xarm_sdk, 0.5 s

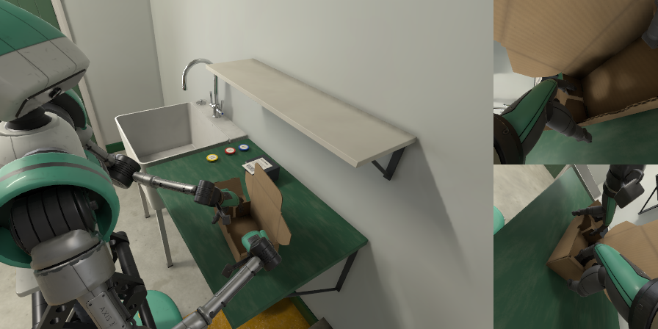R 439 -219 50, 29 2 -96, 15 99 7, 23, tips 15 27 125, 23 65 125, 6 66 125, -10 40 67, -22 39 59. L 450 -16 47, -1 26 -97, -100 -8 -1, 96, tips 15 9 124, 25 -105 124, 6 -102 125, -10 -41 66, -21 -39 59. Base. Camera 99 -642 807, 45 67 -59, 84 -53 5
right.set_servo_cartesian([438.9, -219.2, 49.8, 176.0, 16.2, 170.4])
right.set_gripper_position(206)
right.move_thumb(14.9, 27.4, 124.7)
right.move_index(23.3, 65.4, 125.0)
right.move_middle(5.9, 66.0, 125.5)
right.move_ring(-9.8, 39.7, 66.6)
right.move_little(-21.7, 38.8, 59.3)
left.set_servo_cartesian([450.5, -15.6, 46.8, -179.1, 14.9, -85.0])
left.set_gripper_position(850)
left.move_thumb(15.1, 8.8, 124.0)
left.move_index(25.4, -104.7, 124.0)
left.move_middle(5.5, -102.3, 125.0)
left.move_ring(-9.9, -40.5, 65.7)
left.move_little(-21.2, -39.1, 59.4)
base.move(0.0, 0.0, 0.0)

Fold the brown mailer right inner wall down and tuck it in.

right.set_servo_cartesian([440.9, -217.4, 24.9, 176.8, 14.9, 170.4])
right.set_gripper_position(205)
right.move_thumb(15.0, 27.4, 124.8)
right.move_index(23.3, 65.0, 125.0)
right.move_ring(-9.7, 40.8, 66.4)
right.move_little(-20.9, 38.9, 58.5)
left.set_servo_cartesian([448.5, -12.8, 41.4, -180.0, 16.4, -84.9])
left.set_gripper_position(727)
left.move_thumb(15.2, 8.3, 123.9)
left.move_index(7.4, -102.8, 123.2)
left.move_middle(17.6, -92.3, 127.0)
left.move_ring(-9.9, -40.5, 65.0)
left.move_little(-20.8, -39.1, 59.4)
